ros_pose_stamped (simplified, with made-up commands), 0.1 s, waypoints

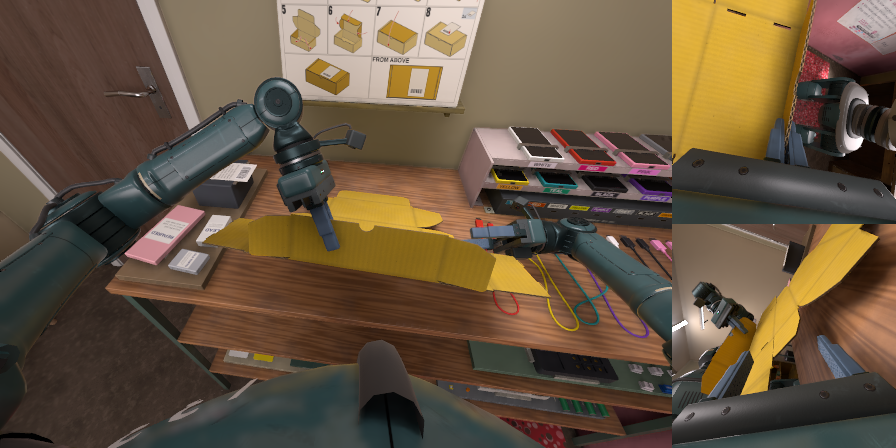R 522 -212 95, -11 99 -8, 47 -2 -88, 90. L 386 56 201, -40 -40 -82, -91 5 42, 3. Base. Head 8 45. Camera 109 11 518, 70 10 -71, 14 -99 0
right_pose: {position: {x: 0.5220, y: -0.2117, z: 0.0955}, orientation: {x: -0.703, y: -0.218, z: -0.127, w: 0.665}}
right_gripper: {position: 0.0897}
left_pose: {position: {x: 0.3857, y: 0.0562, z: 0.2007}, orientation: {x: 0.691, y: -0.659, z: -0.008, w: 0.298}}
left_gripper: {position: 0.0027}
base: {forward: 0.0000, left: 0.0000, turn_left: 0.000}
head: {pan: 0.141, tilt: 0.786}

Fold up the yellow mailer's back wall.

right_pose: {position: {x: 0.5254, y: -0.1658, z: 0.0949}, orientation: {x: -0.707, y: -0.243, z: -0.098, w: 0.657}}
left_pose: {position: {x: 0.3859, y: 0.0568, z: 0.2006}, orientation: {x: 0.690, y: -0.659, z: -0.007, w: 0.299}}
left_gripper: {position: 0.0000}
base: {forward: 0.0000, left: -0.0001, turn_left: 0.000}
head: {pan: 0.143, tilt: 0.786}
